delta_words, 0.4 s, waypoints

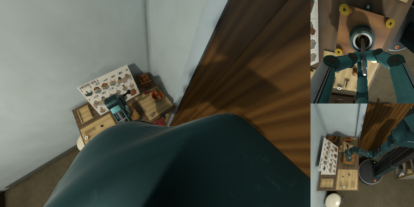R -230 690 304, 2 100 0, 34 -1 -94, 3, tips 0 -8 152, 11 7 151, -7 4 152. Base. Camera 1699, 0 89 45, 100 0 0

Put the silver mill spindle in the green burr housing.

R left 1 down 16 near 1 tipaway 0 open 11t502518489i474484479m525491483 B500500500
